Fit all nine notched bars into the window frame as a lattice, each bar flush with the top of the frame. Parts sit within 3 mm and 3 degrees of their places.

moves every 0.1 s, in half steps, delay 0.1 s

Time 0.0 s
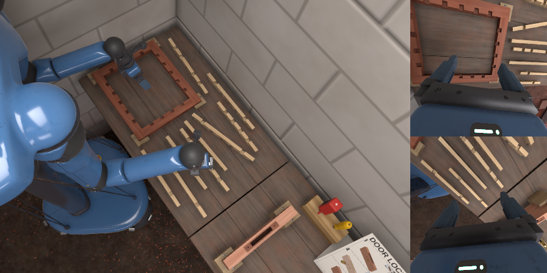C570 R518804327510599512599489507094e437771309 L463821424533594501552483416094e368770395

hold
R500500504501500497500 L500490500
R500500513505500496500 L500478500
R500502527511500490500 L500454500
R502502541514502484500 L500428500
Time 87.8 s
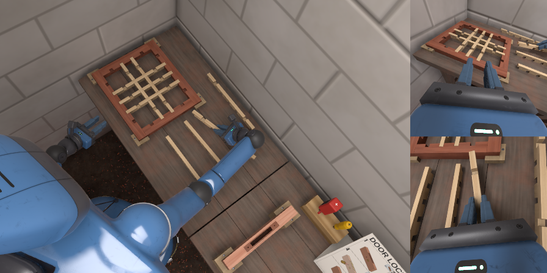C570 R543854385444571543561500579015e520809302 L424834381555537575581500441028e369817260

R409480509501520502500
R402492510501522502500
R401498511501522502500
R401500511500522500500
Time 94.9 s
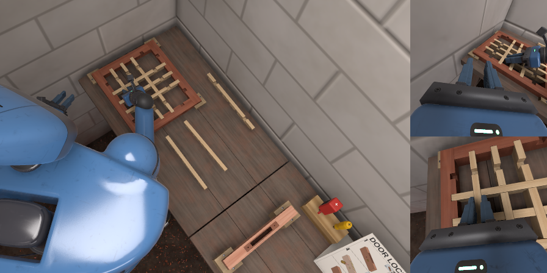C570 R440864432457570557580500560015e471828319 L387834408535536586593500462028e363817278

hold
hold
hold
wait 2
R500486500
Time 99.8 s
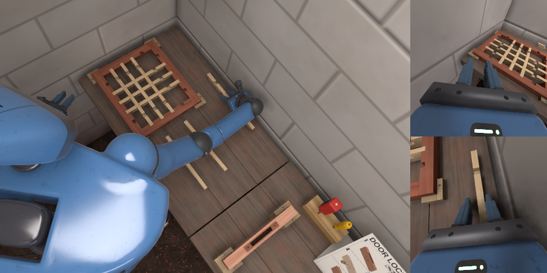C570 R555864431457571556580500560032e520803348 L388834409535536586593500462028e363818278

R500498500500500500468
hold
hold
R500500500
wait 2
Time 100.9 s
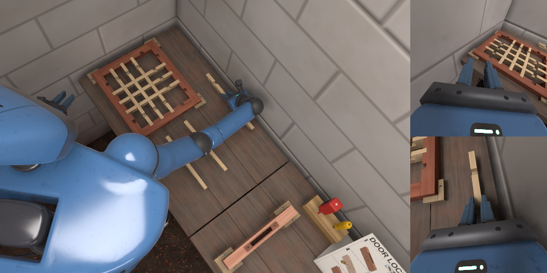C570 R555862431457571556580500560015e520803347 L388834409535536586593500462028e363818278

R483424506
R450438516
R417466525
R400488531
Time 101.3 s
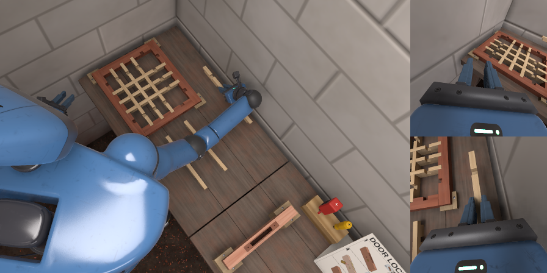C570 R547849433458571556580500560015e515807346 L388834408535536586593500462028e363818278

R396496533
R396500533
R398500532
R396500533
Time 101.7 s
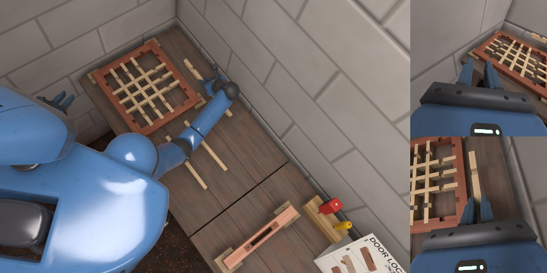C570 R524848441458571556580500560015e502814345 L387834409535536586593500462028e363818278

R396498533
R396498533
R397500530
R397500530
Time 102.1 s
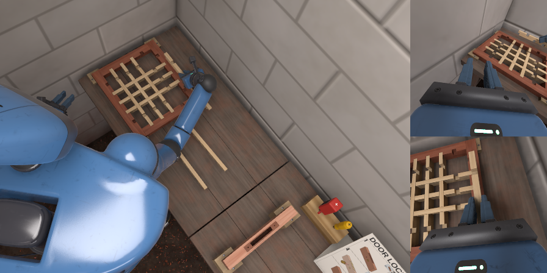C570 R501848448458571556580500560015e492818344 L387834409535536586593500462028e363818278

R398498532
R406500531
R418506524
R444522517
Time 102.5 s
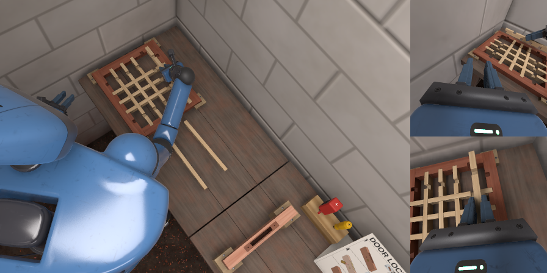C570 R480849455458571556580500560015e484819346 L387834409535536586593500462028e363818278

R473536509
R490534503
R497522499
R502510499
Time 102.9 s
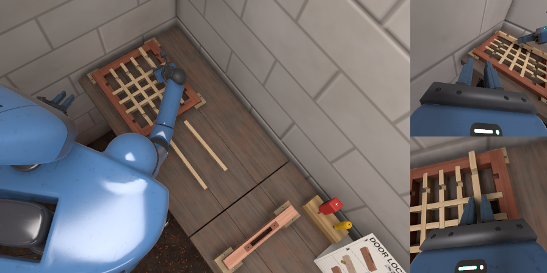C570 R474855457457571556580500560015e481819346 L388834409535536586593500462028e363818278

hold
hold
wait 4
R500500500
R502504499
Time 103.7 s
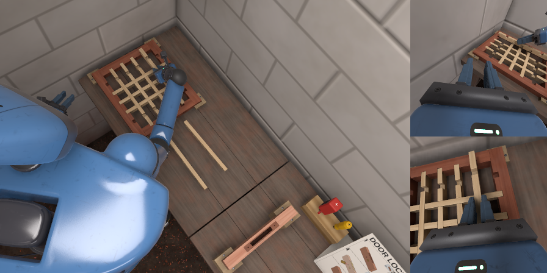C570 R474856457457571556580500560015e481819346 L387834409535536586593500462028e363818278

R502508499
R502508499
R500508500
R500510500
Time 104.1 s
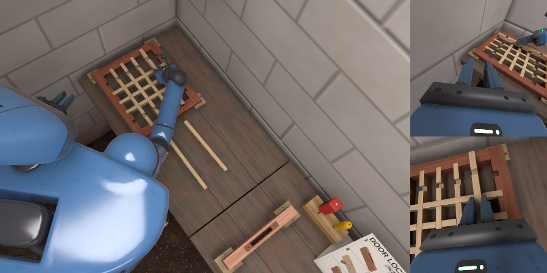C570 R474858457457571556580500560015e481819346 L387834409535536586593500462028e363818278

R499510498
R499508498
R500508500
R500508500
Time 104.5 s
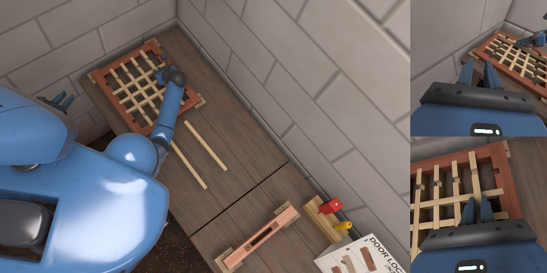C570 R474860457457571556580500560015e481819346 L387834409535536586593500462028e363818278

R500508500
R500510500
R500510500
R500508500
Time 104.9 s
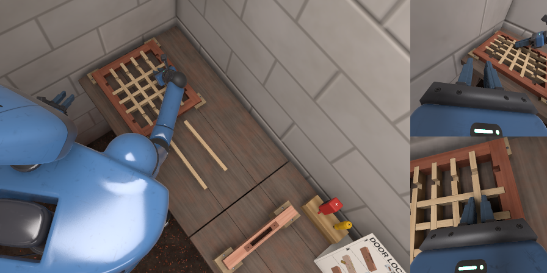C570 R474862457457571556580500560015e481819346 L387834409535536586593500462028e363818278

R500506500
hold
hold
R500500500497500499513
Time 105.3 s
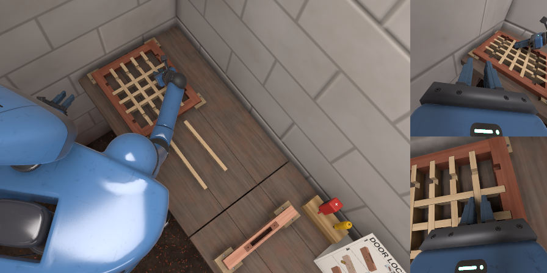C570 R474863457457571557580500560015e481819346 L387834409535536586593500462028e363818278

hold
R500500500500500500500
hold
hold
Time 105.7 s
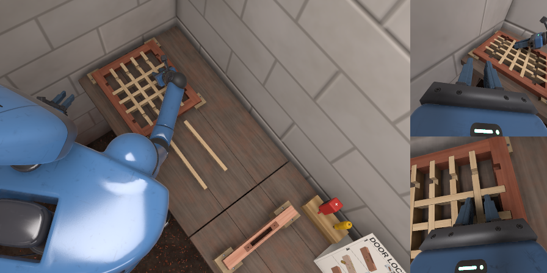C570 R474863457457571556580500560028e481819346 L387834409535536586593500462028e363818278

hold
R499488498 L503502501498504501500
R499472498 L508506503496510502500
R501450497 L516510506495518503500
R501432493501502502500 L524514508491526504500
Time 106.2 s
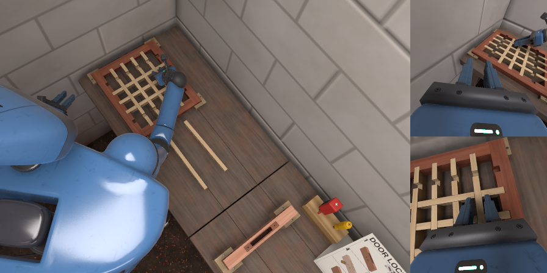C570 R474861457457571556580500560028e481819346 L388834409538538584591500459028e364818280

R499432467506510504500 L529516508489530505500
R498444436510516506500 L529518508490534507500
R498460414513520509500 L529518506489536510500
R499472407516524510500 L528518506489534510500
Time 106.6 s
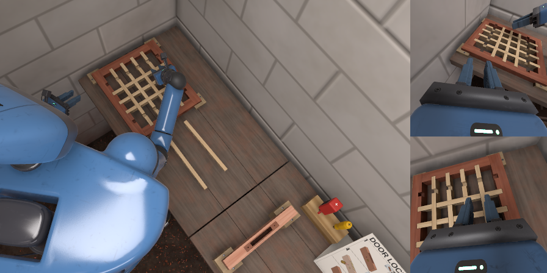C570 R474847450460567562584500555028e479823337 L394838411554545571580500440028e367823290

R498478405516524510500 L528518506491534509500
R500478404518524509500 L529518508491534509500
R500480404520524508500 L527520509490534512500
R500480404519524506500 L526520507492536511500
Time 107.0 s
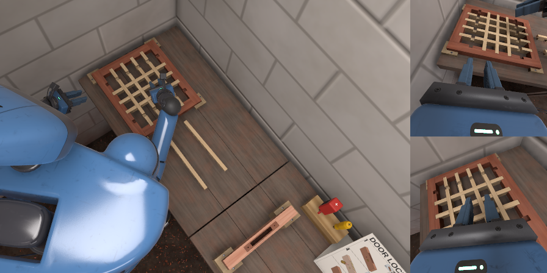C570 R474841429468556576592500539028e473829309 L401842412566554552561500421028e366827304

R502478403518526505500 L525518506493536512500
R503478405518524505500 L525518506493534512500
R501482415516520506500 L526518507495534512500
R501486430513518505500 L524518508497534512500
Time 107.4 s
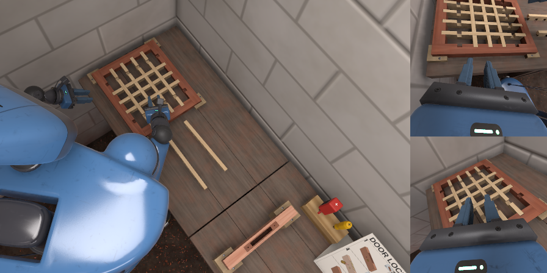C570 R474836408481544588598500521028e465824280 L406847414572563530538500408028e365829319

R501490453510512502500 L520516508497530512500
R500494473506508499500 L516516506496524511500
R501498488 L511516504499516507500
L505514502499508503500
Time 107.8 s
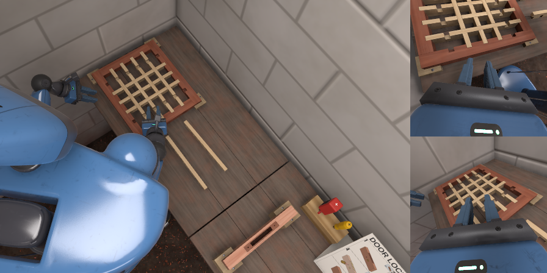C570 R474834397490537592599500511028e462818265 L411851415571570511516500401028e365828331

L502508499
L500502500500502500500
hold
hold
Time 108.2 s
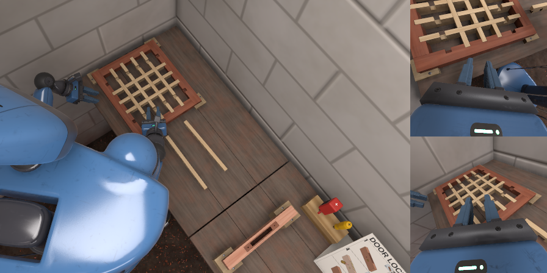C570 R475834396490537593599500511028e461817264 L412853415570571508512500401028e366828333

hold
B500500495
B498499487
B497497477
B496496469
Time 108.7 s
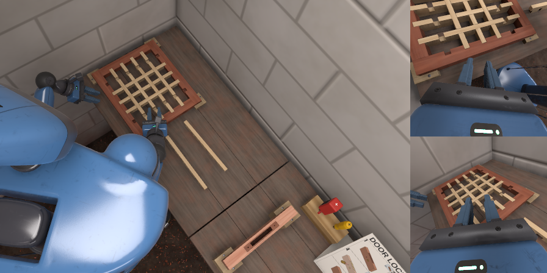C570 R476834395492537593600500509028e461817263 L414853415571570507510500400028e366828333

B495495460
B494495452
B493494444
B492493438
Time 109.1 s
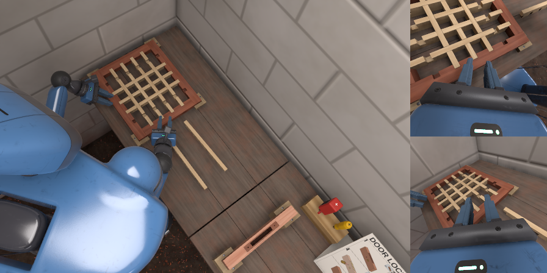C570 R490834385503537593600500497028e459817255 L430853412571571498498500400028e373828336

B491493433
B490493429
B490492424
B490491421
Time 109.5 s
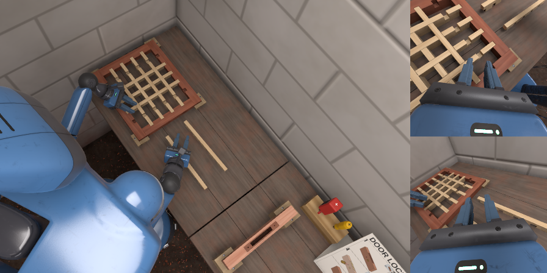C570 R509834363522537590597500477028e452817243 L456853403569571484478500402028e385828340

B489491420
B489492421
B490492421
R497498499 B490492423
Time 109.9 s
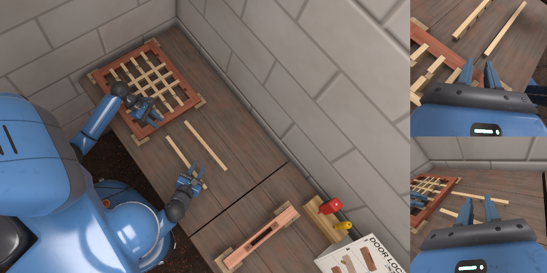C570 R526834333543537583589500454028e442817230 L484853384563571468455500411028e400828341

B490492425
B491493429
B492493435
B492493441
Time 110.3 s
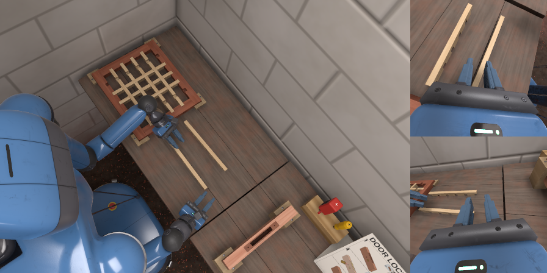C570 R534834302561537571576500435028e429817221 L505853361554571454436500423028e413828338

B493494447
B494495454
B495496463
B496497472
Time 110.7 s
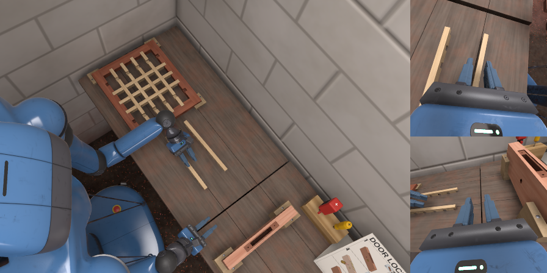C570 R536834279571537560564500423028e419817217 L517853342546571446424500435028e423828334

B498498480
B499499489
hold
hold
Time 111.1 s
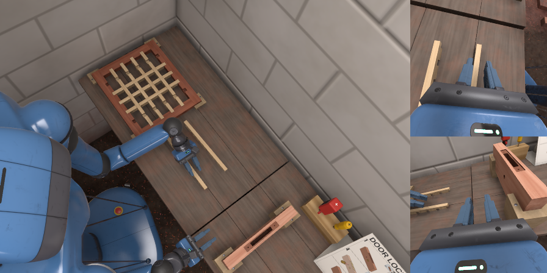C570 R535834270575537555559500419028e414817215 L521853334542571443420500440028e426828333

hold
hold
hold
hold
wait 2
